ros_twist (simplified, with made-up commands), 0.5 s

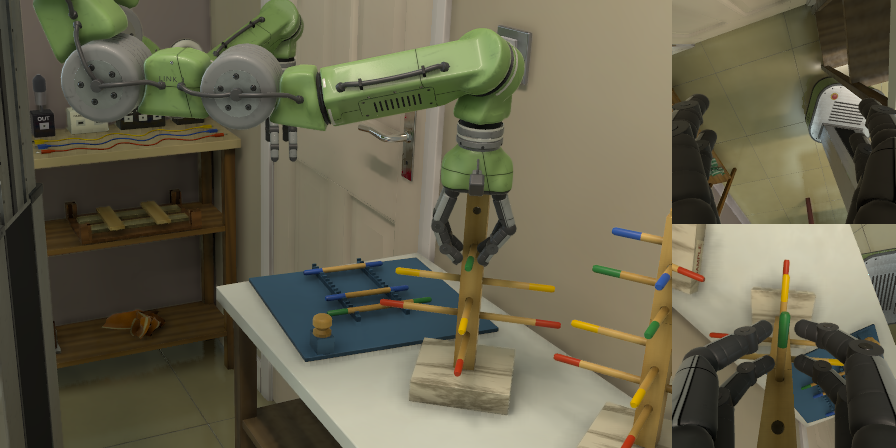R 620 -225 244, 1 5 -100, -99 14 0, 19, tips 19 -17 146, 18 17 146, -18 17 146, -18 -17 146. L 332 477 188, 0 0 -100, 13 -99 0, 126, tips 18 74 147, 18 -74 147, -18 -74 147, -18 74 147. Base. Camera 414 -1392 712, 2 94 -35, 100 -1 3

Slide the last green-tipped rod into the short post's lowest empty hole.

right_twist: {linear: {x: -0.130, y: 0.019, z: -0.005}, angular: {x: -0.03, y: 0.01, z: -0.37}}
right_gripper: {position: 0.011}
right_thumb: {thumb_x: 0.000, thumb_y: 0.009, thumb_z: -0.002}
right_index: {index_x: 0.000, index_y: -0.014, index_z: -0.004}
right_middle: {middle_x: 0.000, middle_y: -0.015, middle_z: -0.004}
right_ring: {ring_x: 0.000, ring_y: 0.013, ring_z: -0.004}
left_twist: {linear: {x: 0.000, y: 0.000, z: 0.000}, angular: {x: 0.00, y: 0.00, z: 0.00}}
left_gripper: {position: 0.126}
left_thumb: {thumb_x: 0.000, thumb_y: 0.000, thumb_z: 0.000}
left_index: {index_x: 0.000, index_y: 0.000, index_z: 0.000}
left_middle: {middle_x: 0.000, middle_y: 0.000, middle_z: 0.000}
left_ring: {ring_x: 0.000, ring_y: 0.000, ring_z: 0.000}
cmd_vel: {linear: {x: 0.000, y: 0.000}, angular: {z: 0.000}}
